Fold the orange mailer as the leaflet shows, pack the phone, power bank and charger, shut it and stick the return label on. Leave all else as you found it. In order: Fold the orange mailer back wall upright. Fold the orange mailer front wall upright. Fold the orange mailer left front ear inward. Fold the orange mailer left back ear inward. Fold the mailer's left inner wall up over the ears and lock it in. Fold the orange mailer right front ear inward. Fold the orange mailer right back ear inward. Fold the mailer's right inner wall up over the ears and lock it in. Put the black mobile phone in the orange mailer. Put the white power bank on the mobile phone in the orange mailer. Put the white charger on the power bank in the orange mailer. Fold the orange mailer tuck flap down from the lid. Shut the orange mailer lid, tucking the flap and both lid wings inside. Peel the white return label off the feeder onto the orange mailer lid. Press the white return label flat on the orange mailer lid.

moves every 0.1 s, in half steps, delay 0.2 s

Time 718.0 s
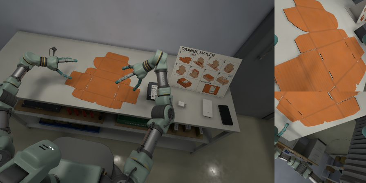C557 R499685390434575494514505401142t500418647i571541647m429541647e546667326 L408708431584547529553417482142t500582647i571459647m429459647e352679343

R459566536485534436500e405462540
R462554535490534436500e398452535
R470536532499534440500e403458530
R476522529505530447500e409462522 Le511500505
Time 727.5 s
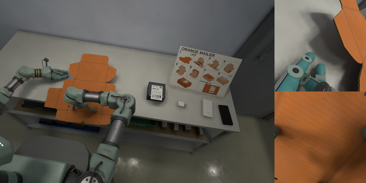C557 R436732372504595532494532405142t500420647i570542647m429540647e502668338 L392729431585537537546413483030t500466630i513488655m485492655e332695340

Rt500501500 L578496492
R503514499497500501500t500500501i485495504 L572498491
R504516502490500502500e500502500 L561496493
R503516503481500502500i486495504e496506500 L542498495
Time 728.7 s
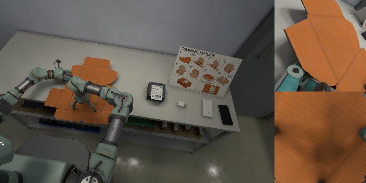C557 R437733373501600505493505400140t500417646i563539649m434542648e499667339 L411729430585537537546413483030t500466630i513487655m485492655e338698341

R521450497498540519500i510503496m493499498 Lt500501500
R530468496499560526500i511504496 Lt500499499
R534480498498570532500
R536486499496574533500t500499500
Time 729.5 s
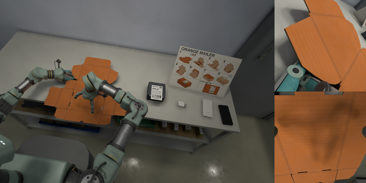C557 R444722374475597506438489422142t500418646i570541647m430541647e515672332 L411729429585538537546413483030t500466630i513487655m485492655e338698341

R534488498478570538500
R533488500475568539500
R534488498473566538500
R533488500471564539500
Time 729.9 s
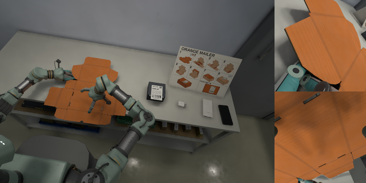C557 R449720374457590510417465457142t500418647i570541647m430541647e525681324 L411729429585538537546413483030t500466630i513488655m485492655e338698341

R532488497466562540500
R529488498468554536500e512552459
R523490497473542529500e505542469
R514494498482526520500
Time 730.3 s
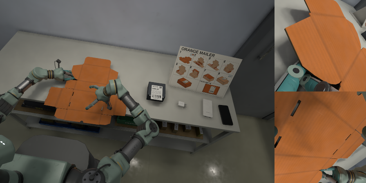C557 R455718374442580514419441499142t500418647i570541647m430541647e531691315 L411729429585538537546413483030t500466630i513488655m485492655e338698341

R507496499
hold
hold
hold
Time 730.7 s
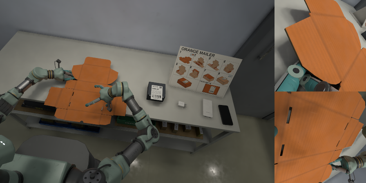C557 R457717374435574515428433517142t500418647i570541647m430541647e532697310 L411729429585538537546413483030t500466630i513488655m485492655e338698341

R499498497
hold
R498498499
R497498501 L500496496
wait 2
R499496497
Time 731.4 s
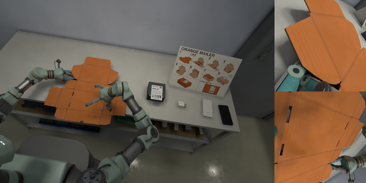C557 R457717375435574515428433517142t500418647i570541647m430541647e532697310 L411729429585538537546413483030t500466630i513488655m485492655e338698341

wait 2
Rt500506503i498499501m502499501
Rt500534510i486493506m515491507
Rt500566508i466483510m536479510
Rt500589491i454478508m545473508
Rt500582474i458479503m541476502
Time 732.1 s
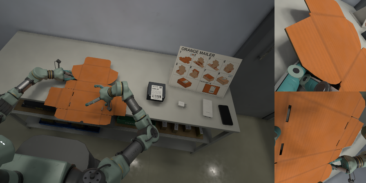C557 R457717375435574515427433517135t500428651i567539649m433539649e532697311 L411729429585538537546413483030t500466630i513488655m485492655e338698341

Rt500550475i474487500m525485499
hold
Rt500507494i492496499m505497499
hold
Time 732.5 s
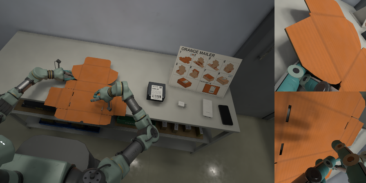C557 R457717375435574515427433517035t500527636i521516657m479511656e532697311 L411729429585538537546413483030t500466630i513488655m485492655e338698341

R502504496501502503500m502499500
R504516495502502510500
R508536493506502520500
R513562491508502535500
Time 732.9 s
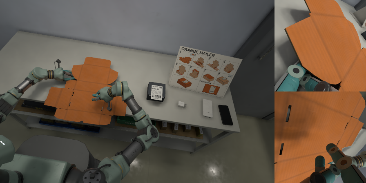C557 R457717375435574515428433517031t500534630i513513656m484509655e532697310 L411729429585538537546413483030t500466630i513488655m485492655e338698341

R517576488510504540500
R517580488510504540500
R513568491508504530500
R508556493
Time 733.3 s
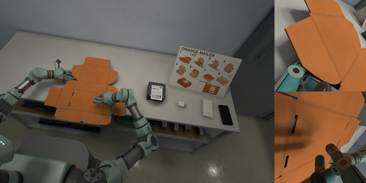C557 R458726374424562519440421515030t500534630i513512656m485508656e532708301 L411729429585538537546413483030t500466630i513488655m485492655e338698341

R506542496 L499496497
R506536496m499498500
R506530496i501499500 L502492496500504500500
Rm500494499 L510484493498510499500
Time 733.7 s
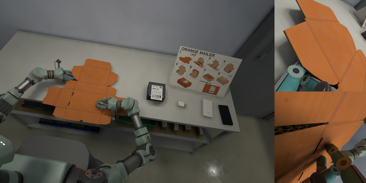C557 R460736373416550523452413513032t500534630i513514656m485513656e531716293 L411729429585538537546413483030t500466630i512487655m485492655e338698341

Rm499488499 L515468483496520498500i500502500
Ri500493499m499486499 L520452465492530498500m499502500
Ri499492499m499484499 L522442453488536497500
Ri498491499m499482498 L521442444482540496500t500501501i500499500
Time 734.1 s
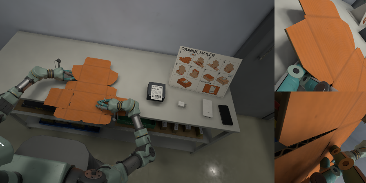C557 R461737373416549523453413512038t500534630i513519656m485519656e530717292 L412727428587538533545413481030t500466629i513488655m486490655e339696342

Ri499490499m499480498 L520446443473540496500
Rm499479497 L520446441465540499500
Ri499489499m499478497 L522446438460540501500m493504501
Ri499488499m499476497 L522448429456538504500t500502501m489507501
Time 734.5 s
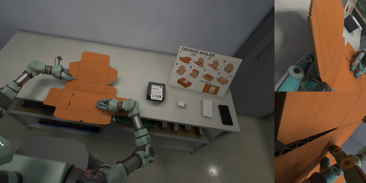C557 R461737373416549523453413512038t500534630i514519656m486519656e530717292 L415718420592538510539410480028t500466629i512488655m491488655e341689346

Ri499487499m497476497 L526458420459532508500t500502502m486510502
Ri499487499m498476497 L525474417470522513500t500501501m488508501
Ri498486498m499475496 L525502417484512517500m492505501
Ri497485498m499474496 L528524420497504521500t500499499m493502501
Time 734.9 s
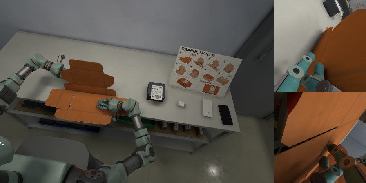C557 R461737373416548523453412512035t500534630i514516656m486516656e530717292 L418710408590538480537407494028t500467630i513488655m487492655e347680351

Rm500476496 L531542428507500523500
Ri497486498m500475495 L532552440515496525500m496500501
Ri498486498m500474495 L529552456518494524500m498497501
Ri499486498 L523544469517494521500m499495501
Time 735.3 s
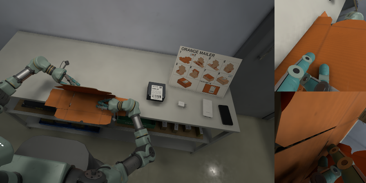C557 R461737373415548523454412511033t500534630i513514656m486514656e530717292 L422712394584547474548412497031t500466630i513488655m481498655e339683348

Ri500487498m500473495 L513528482513494515500m498493501
Rm500472494 L507516490m498492501
Ri499486498 L503510495m498491502
Ri498485497m499471494 Lm495488503
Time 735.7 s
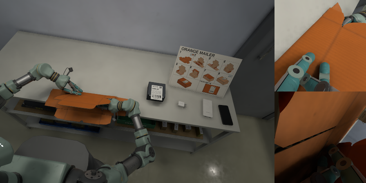C557 R461737373415547523454412511032t500534630i513514656m486513656e530717292 L426720388579559482559420490028t500466630i513488655m485501654e334685345

Rm499470493 Lm494487503
Lm494489503
R502522496m499469493 Lm493488503
Ri497485497m499468492 Lm491486503
Lm488484504
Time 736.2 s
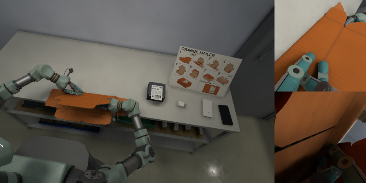C557 R461736373415547523454412511032t500534630i514513655m485512656e530717292 L427721388578560484560420490026t500466630i513488655m489500653e334685345

Rm499467492 Lm490484504
Rm499466491 Lm487481504
hold
Ri497486497m499465491 Lm487481504
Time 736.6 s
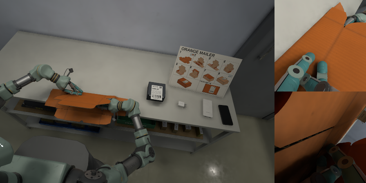C557 R461736373415547523454412511031t500534630i513512655m485512656e530717292 L427721388578560484559420490026t500466630i513488655m489498654e334685345

Lm487481504
Ri496486497m499464490 Lm486480504
Lm484479504
Rm499463489 Lm484478504
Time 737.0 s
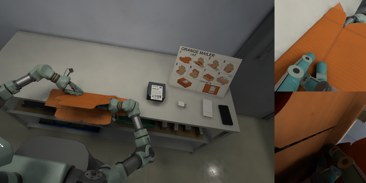C557 R461736373415547524454412511031t500534630i513512655m485511656e530717292 L427720388578560484559420490026t500466630i513488655m489496654e334685345

Rm499462489
hold
Lm484478503
Lm483478503
Rm500461489 Lm482477503
Ri496486497 Lm481476503
Lm481476503
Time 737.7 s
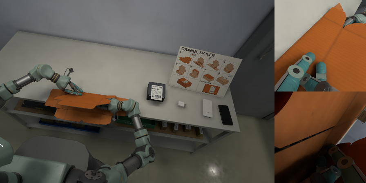C557 R461736373415547523454412511031t500534630i513512655m485511656e530717292 L427720388578560484559420490027t500466630i513488655m488495654e334685345

Rm500461488 Lm481476503
Lm481476503
hold
Rm501461488 Lm481475503
Lm480475503
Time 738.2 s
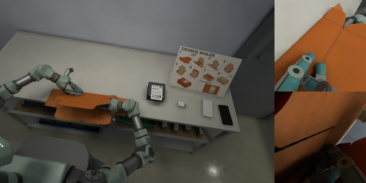C557 R461736373415547524454412510031t500534630i513512655m485511656e530717292 L427720388578560484559420490028t500466630i513488655m487494654e334685345

Ri495487497 Lm479475503
Lm479474502
Rm502461488 Lm479474502
hold
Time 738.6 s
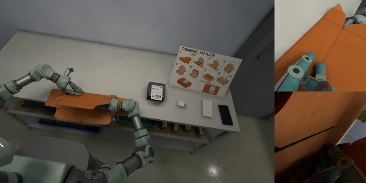C557 R461736373415547523454412510031t500534630i513512655m485511656e530717292 L427720388579560484559420490028t500466630i513488655m487493655e334685345

Rm502460487
Lm478474502
Rm503460487
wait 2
Lm477474502
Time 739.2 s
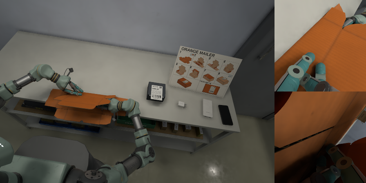C557 R461736373415547523454412510031t500534630i513512656m485511656e530717292 L427720388579560484559420490029t500466630i513488655m487493655e334685345

Rm504460487
L494506499497504501500
Rm504460486 L489496504492506494500m476474502
L481480518484506486500
L471460530479508479500
L462448544480508476500
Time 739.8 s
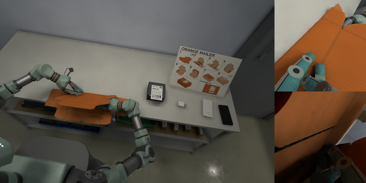C557 R461736373415547523454412510031t500534630i513512656m485511656e530717292 L427719389579559482558419490030t500466630i513488655m486490655e335685346

Ri494488496m505460486 L454448558485506475500m484484500
Rm505460486 L447458568492500479500m493491499
L445474572502496481500m498502500
Ri494489497 L442490568510488487500m500506500
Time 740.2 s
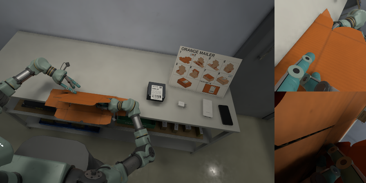C557 R460736373415547523454412510030t500534630i513511655m485511655e530717292 L421712395585545473546412497048t500466630i513488655m467470657e339683348

L439504560518482490500m500508500
L435512551520474496500m501505500
Ri494490497 L432518543521468498500m508512499
Rm506460486 L430520536518464499500m508511499
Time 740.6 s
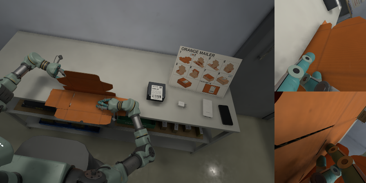C557 R460736373415547523454412510030t500534630i513511655m485511655e530717292 L411709408590538479538408496043t500466630i513488655m471476658e344679351

L427518530516460499500
L424510522510462502500
L424500511501462507500
Ri494491497 L434484491486466516500
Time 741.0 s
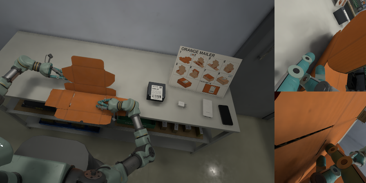C557 R460736373415547523454412510030t500534630i513511655m485510656e530717292 L399713415592538502538408493033t500466630i513488655m481489657e332684345

L444468468471468530500
L453454450457470540500
L458446443453468544500
Ri494492497 L464454448459468541500
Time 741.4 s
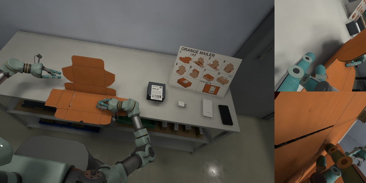C557 R460736373415547523454412510030t500534630i513511655m486510656e530717292 L386712416586547519546412507033t500466630i513488655m481490657e317683336

Rm507460485 L474464461470474532500
L485478475480484519500
Rm507459485 L494488489489492510500
Ri494492498 L500496496
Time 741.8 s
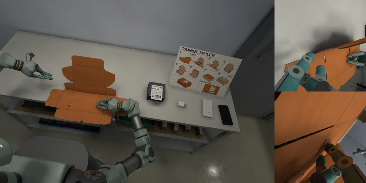C557 R460736373415547524454412510030t500534630i512511655m485510656e530717292 L378704407568571520562430536033t500466630i513488655m481490657e307669333

Ri493492498
Ri494493498
hold
Ri495493498
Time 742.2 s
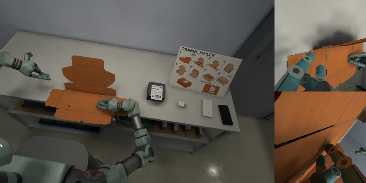C557 R460736373415547524454412510029t500534630i512511655m486510656e530717292 L377703405564574519563435542033t500466630i513488655m481490657e307666333

hold
Ri496494498 L505500503
hold
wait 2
Ri496494498 Lm503502499
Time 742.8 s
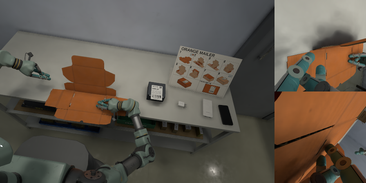C557 R460736373415547523454412510029t500534630i512511655m486510656e530717292 L378703406564574518563435542033t500466630i513488655m481490657e307666333

Lt500511509i506497501m497499500
Ri496495498 Lt500540523i524488502m483490501
Rm507459484 Lt500570525i544479497m463478498
Ri497495498 Lt500592510i550476491m457474493
Lt500573496i536483490m462477489
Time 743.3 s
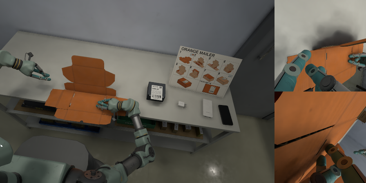C557 R460736373415547524454412510029t500534630i512511655m486510656e530717292 L378703406564574518563435542031t500491647i526481657m473486657e307666333

Ri496495498 Lt500541492i521489492
Ri495494498 Lt500517494
Ri494494498 Lt500509497
Lt500505497i500500499m499500499
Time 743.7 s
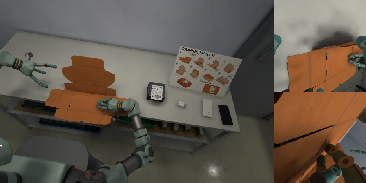C557 R460736373415547524454412510029t500534630i512511654m486510655e530717292 L378703406564574518563435542139t500575650i569460648m432461648e307666333

R501518494i495495499 L510500492496496498500
R498506495i497495499 L521504479492490498500t500498499i499501499m502501500
R496490494i499496500 L539510458483482499500t500496501i496502501m505503501
R497476492i499498500 L554512441477474498500t500497500i499501500m502501500
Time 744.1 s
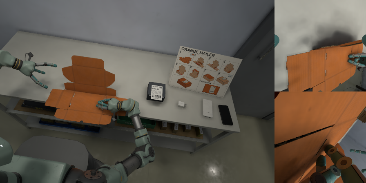C557 R460736373415547524454412510028t500534630i510510655m486510655e530717292 L378703405564574518562435543142t500581646i569460647m430460647e307666333

R498470495493502490500i502503501m508465485 L565516426472466498500t500496501i496503501m504502501
R496470498493502486500i503504501m508473487 L570516420470462497500t500488503i485509504m514508504
R476478513489500471500i503504501m510480488 L571518418469462497500t500497500i497502500m503502500
R456486533485498456500m505490494 L570518420469462495500t500499498i500500498m500500498
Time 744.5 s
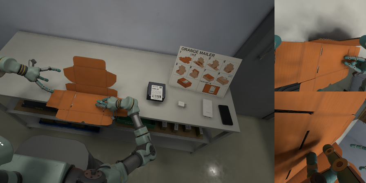C557 R459731373416550523452413512028t500534630i510509655m487487650e531715293 L387706395562576519553442561135t500576647i566462648m435462647e305668331

R438492549483498441500m510494494 L569518422469462495500t500502498i503498497m497498497
R435492556483498437500i501501500m497508505 L568518424469462495500t500498499i499500498m501500498
R446498546487500448500i501501500m496520509 L567518421469462495500t500495500i497502500m503502500
R464508530492500465500m490526511 L568518419470460497500t500494501i493504501m507504501
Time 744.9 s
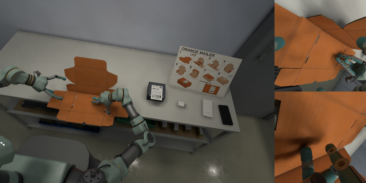C557 R452730379432571517431430518034t500534630i513512656m497476642e528706306 L400710382560578519535454581127t500572647i562465647m438464647e306670331

R489524510495500482500i500500499m491520508 L571518418470460497500t500499500i498501500m502501500
R507530499499500493500m492514505 L572516421470460497500t500498500i496502500m504502500
R520530494m496508502 L571516423471460496500i497502499m503502499
R521534492i501500501 L569518422471460496500t500497500i497502500m503502500
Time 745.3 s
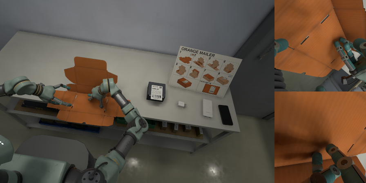C557 R447732384448585513418447521025t500534630i512512655m489502654e519696321 L411714368557580518513469594116t500567647i557467647m443467647e311674334

R514530493m493500501 L568518424473460496500t500496500i496502500m504502500
L566520425473460496500t500496500i496502500m504502500
R502524496m493492501 L555516437478466496500t500496500
Ri501495500m493489501 L541512453481474498500t500497500
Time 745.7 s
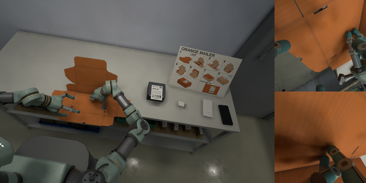C557 R450734383448584514418446520033t500534630i511517656m490516655e521697319 L423717354555582519489485598107t500563647i553470647m447469647e321680340

Ri502494500m492488501 L523506473t500497500
Rm490487501 L510502487496494500500i495503500m505503500
Ri502493500m489486501 Lt500499500i499500500m500501500
Ri503492499m489485501 Lt500499500i501500500m499500500
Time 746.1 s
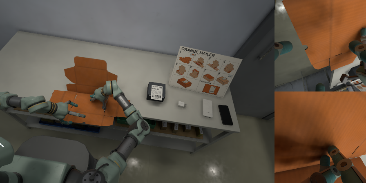C557 R450734383447584514419445520033t500534630i511517656m490516655e521698319 L430719346553583518475495597101t500559647i550471647m450471647e331685344

Rm488484500 Li502499500
Ri504491499m486484500
Ri503490500m494485499
Ri503489500m487487500
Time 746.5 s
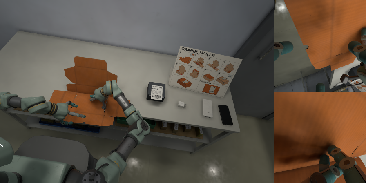C557 R450734383447584514419445520032t500534630i511517655m490514655e521698319 L430719346553583518475495597100t500558647i550471647m450472647e332686344

Ri504489500m486487500 L499500502
Ri504488500m485486500
Ri504487500m484486500
Rm483485499 L500498500
Ri506487500m482485499 L500498500
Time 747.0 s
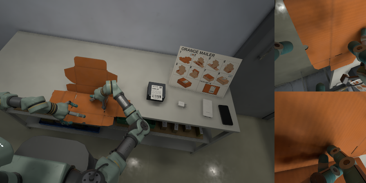C557 R449734383447583514419445520030t500534630i512515655m490512655e521698319 L430719346553583518475495597100t500558647i550471647m450471647e331686344

Rm481484498
Ri507487500 L503502497
Rm480484497 L515514491
Rm480483498 L521534488
Rm477484499 L525562489
